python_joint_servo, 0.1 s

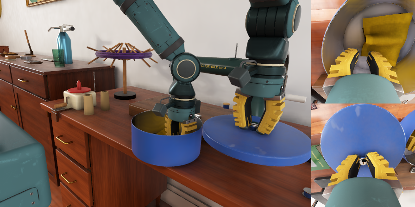R joints 10 34 -10 106 -23 37 -1, 517 -340 142, 0 0 -100, 0 100 0, 14. L joints -34 73 -4 80 -22 41 39, 527 -155 42, 0 2 -100, 20 98 2, 22. Torso joints 102. Camera 90 -449 299, 72 63 -29, 66 -75 2
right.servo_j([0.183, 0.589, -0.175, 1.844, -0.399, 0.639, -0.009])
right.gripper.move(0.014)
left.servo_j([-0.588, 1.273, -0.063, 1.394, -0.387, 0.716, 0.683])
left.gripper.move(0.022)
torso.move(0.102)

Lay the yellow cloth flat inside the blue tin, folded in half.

right.servo_j([0.183, 0.588, -0.175, 1.844, -0.399, 0.639, -0.010])
right.gripper.move(0.003)
left.servo_j([-0.584, 1.304, -0.069, 1.377, -0.391, 0.700, 0.682])
left.gripper.move(0.020)
